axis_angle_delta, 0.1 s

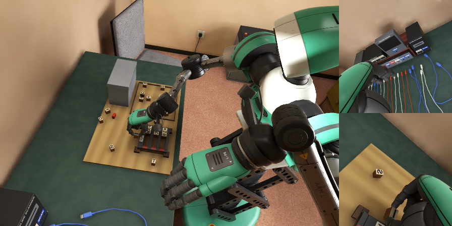R 504 -113 71, 1 0 -100, 96 -28 1, 6, tips 15 32 124, 15 64 125, 7 44 71, -10 40 63, -21 39 57. L 438 302 449, 0 0 -100, -100 0 0, 96, tips 15 12 123, 21 -106 124, 4 -106 125, -13 -107 122, -28 -104 102. Base. Camera 583 499 902, -21 -64 -74, -98 18 12

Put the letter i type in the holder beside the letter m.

right position: -4.0 -0.2 -0.5; rotation: -0.42 0.74 -0.53 0.7; gripper: 0.0; thumb: 0.1 1.1 -0.3; index: 0.1 -0.9 -0.3; middle: 0.0 0.0 -0.2; ring: 0.0 0.0 -0.2; little: 0.1 0.1 -0.2
left position: 0.0 -0.1 0.1; rotation: 0.83 -0.55 -0.04 0.1
base: 0.0 0.0 0.0
